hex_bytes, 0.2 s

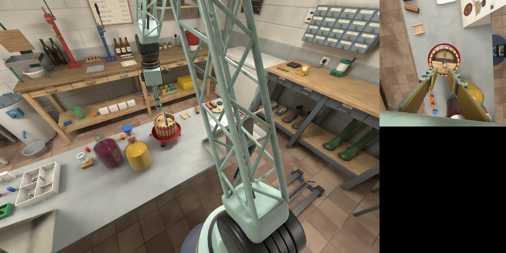R -193 515 722, 0 100 0, 22 0 -97, 36. Camera 1588, 0 70 72, 100 0 0

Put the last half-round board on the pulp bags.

A1672B8048017F793ACB5
